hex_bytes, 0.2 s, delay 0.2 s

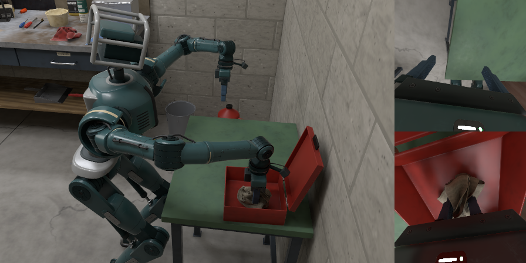R 206 894 886, 1 100 0, -10 0 -99, 30. L 125 791 1419, -2 98 -22, -12 -22 -97, 110. Base. Camera 1743, 0 57 82, 100 0 0

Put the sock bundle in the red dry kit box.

8017FB7DB7ED7F78023DF800800800800800800000800800800
